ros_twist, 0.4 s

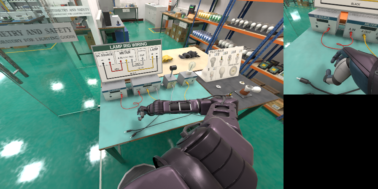R 390 -208 875, 4 57 -82, 89 -39 -23, 12, tips 14 22 91, 14 57 92, 5 37 62, -8 34 55, -18 33 50. Base. Camera 115 -49 1437, 56 -39 -74, -57 -82 0

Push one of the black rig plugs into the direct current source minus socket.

twist: {linear: {x: -0.063, y: 0.040, z: -0.034}, angular: {x: -0.07, y: -0.26, z: 0.61}}
gripper: {position: 0.012}
thumb: {thumb_x: 0.000, thumb_y: 0.000, thumb_z: 0.000}
index: {index_x: 0.000, index_y: 0.000, index_z: 0.000}
middle: {middle_x: 0.000, middle_y: 0.000, middle_z: 0.000}
ring: {ring_x: 0.000, ring_y: 0.000, ring_z: 0.000}
little: {little_x: 0.000, little_y: 0.000, little_z: 0.000}
cmd_vel: {linear: {x: 0.000, y: 0.000}, angular: {z: 0.000}}
